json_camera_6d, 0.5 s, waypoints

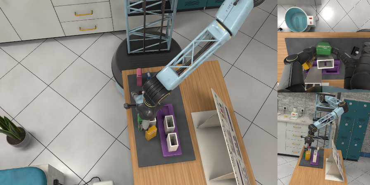R 11 117 1191, -20 46 87, -7 -89 45, 45, tips 0 -35 176, 30 120 161, 0 33 178, -30 120 161. Camera 1229, -1 -45 -89
{"arm": {"position": [0.011, 0.117, 1.191], "rotation": [-0.976, -0.029, -0.215, -0.073, -0.889, 0.451], "gripper": 0.045, "thumb": [0.000, -0.035, 0.176], "index": [0.030, 0.120, 0.161], "middle": [0.000, 0.033, 0.178], "ring": [-0.030, 0.120, 0.161]}}

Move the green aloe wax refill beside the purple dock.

{"arm": {"position": [0.010, 0.091, 1.140], "rotation": [-0.976, -0.029, -0.215, -0.073, -0.889, 0.451], "gripper": 0.030, "thumb": [0.000, -0.025, 0.174], "index": [0.030, 0.106, 0.171], "middle": [0.000, 0.018, 0.174], "ring": [-0.030, 0.109, 0.170]}}
